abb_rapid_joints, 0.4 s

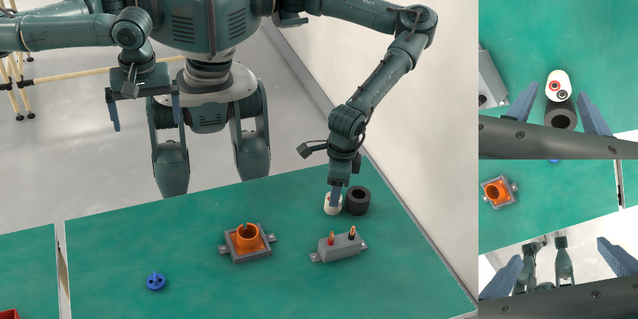R joints 108 48 -89 117 -72 97 -110, 378 -175 290, 0 0 -100, 0 -100 0, 110. L joints 87 49 -107 102 84 -72 -58, 447 232 64, 0 0 -100, -93 37 0, 58. Torso joints 459. Base. Camera 1252 -157 958, -72 14 -67, 20 98 -1
T_ROB_R: MoveAbsJ [108.3,48.5,-89.0,117.4,-72.4,97.3,-109.9], vmax, fine, tool0;
T_ROB_R: g_MoveTo 110.0;
T_ROB_L: MoveAbsJ [86.9,49.4,-106.6,102.4,84.0,-72.0,-57.8], vmax, fine, tool0;
T_ROB_L: g_MoveTo 58.5;
Set_torso [459.0];
Set_base [0.0,0.0,0.0];

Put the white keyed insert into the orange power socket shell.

T_ROB_L: MoveAbsJ [85.3,49.0,-107.0,101.7,82.7,-70.6,-57.5], vmax, fine, tool0;
